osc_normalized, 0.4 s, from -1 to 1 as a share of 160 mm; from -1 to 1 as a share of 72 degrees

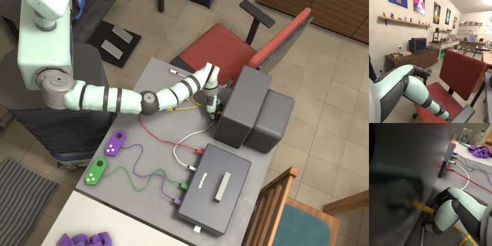R 691 -258 33, 52 -8 -85, -52 -82 -24, 5, tips 14 27 90, 15 52 92, 6 36 60. L 480 281 235, 36 -67 -65, -89 -45 -3, 81, tips 13 10 103, 18 -89 104, 3 -89 105. Base. Camera 398 -811 1305, 10 38 -92, 99 -13 5

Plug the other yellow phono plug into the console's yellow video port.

[-0.038, 0.007, 0.087, 0.000, 0.000, 0.000, 0.88, 0.000, 0.000, 0.000, 0.000, 0.000, 0.000, 0.000, 0.000, 0.000, 0.000, 0.000, 0.000, 0.000, 0.000, 0.000, -1.00, 0.000, 0.000, 0.000, 0.000, 0.000, 0.000, 0.000, 0.000, 0.000, 0.000, 0.000, 0.000]
